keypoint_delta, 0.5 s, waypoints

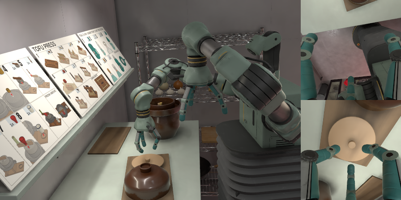R -68 611 1244, 1 100 -2, -99 1 17, 54, tips 0 -34 146, 30 18 147, -30 18 146. L 132 342 940, 0 100 0, -21 0 98, 142, tips 0 82 147, 71 -41 147, -71 -41 147. Base. Camera 1524, -3 30 95, 100 8 0

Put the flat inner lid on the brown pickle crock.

R500532493502501504493500502t500500500i500500500m500500500 L500500501500500499500499499 B500500500
